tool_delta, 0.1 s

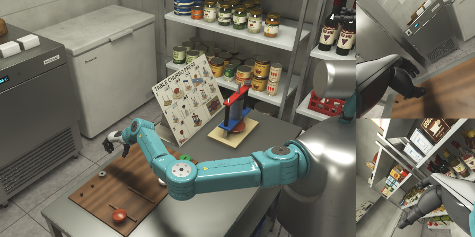R 651 444 1318, -81 -3 58, 58 2 81, 96, tips 15 -12 123, 21 106 124, 4 106 125. L -248 889 992, -14 98 10, 91 17 -37, 42, tips 16 -18 125, 24 -75 125, 6 -75 125. Base. Camera 991, 0 59 81, 100 0 0

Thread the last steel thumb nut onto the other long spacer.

R500500500 L462479520486497493500t500500500i500500500m500500500
